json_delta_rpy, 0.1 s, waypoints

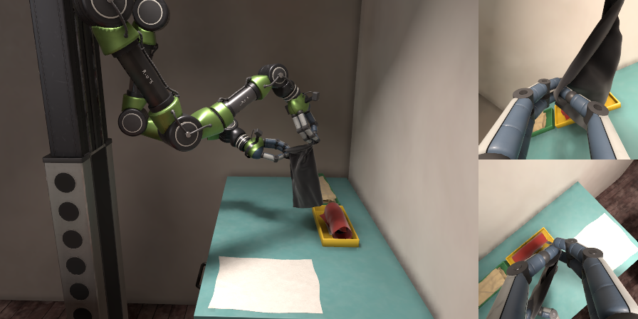R 623 56 1185, 41 -28 -87, -57 -82 0, 0, tips 0 -8 146, 12 1 146, -12 2 147. L 550 207 1095, 99 1 -14, -6 -85 -53, 0, tips 0 6 145, 12 -4 148, -12 -3 147. Base. Camera 460 -1223 1491, -6 96 -28, 100 6 -1

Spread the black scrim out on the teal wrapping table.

{"right": {"position": {"x": -4.3, "y": -5.8, "z": -13.3}, "rotation": {"roll": 2.7, "pitch": 4.4, "yaw": 0.0}, "thumb": {"thumb_x": 0.0, "thumb_y": 25.1, "thumb_z": -14.3}, "index": {"index_x": 0.0, "index_y": -17.6, "index_z": -9.7}, "middle": {"middle_x": 0.0, "middle_y": -18.5, "middle_z": -9.4}}, "left": {"position": {"x": 14.6, "y": 17.8, "z": 15.3}, "rotation": {"roll": 11.0, "pitch": 2.9, "yaw": -5.0}, "thumb": {"thumb_x": 0.0, "thumb_y": -23.9, "thumb_z": -14.6}, "index": {"index_x": 0.0, "index_y": 21.0, "index_z": -11.5}, "middle": {"middle_x": 0.0, "middle_y": 20.9, "middle_z": -11.5}}, "base": {"forward": 0.6, "left": 0.0, "turn_left": 0.0}}
